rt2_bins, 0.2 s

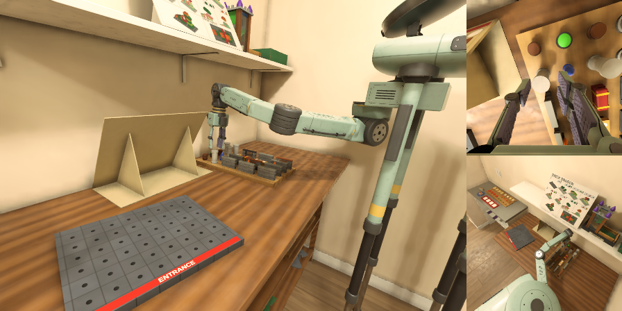R 761 320 107, 3 6 -100, -9 -99 -7, 44. Base. Camera -10 969 355, 68 -68 -28, -69 -72 6

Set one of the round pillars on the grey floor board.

0 125 133 125 119 132 128 161 128 128 128
